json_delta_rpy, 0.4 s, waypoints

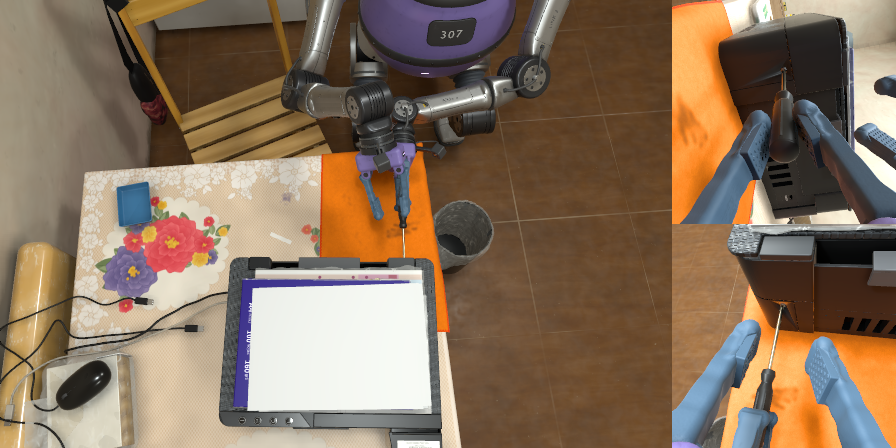R 659 -208 174, 78 16 -60, -7 -94 -34, 36. L 613 -172 85, 100 -8 0, 0 7 100, 15. Camera 1012 -321 1142, -32 0 -95, 7 100 -2

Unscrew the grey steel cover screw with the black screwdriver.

{"right": {"position": {"x": 0.0, "y": 0.1, "z": -0.2}}, "left": {"position": {"x": 1.0, "y": 0.0, "z": 0.0}, "rotation": {"roll": -40.2, "pitch": 3.2, "yaw": -1.2}, "grip": 0.00}}
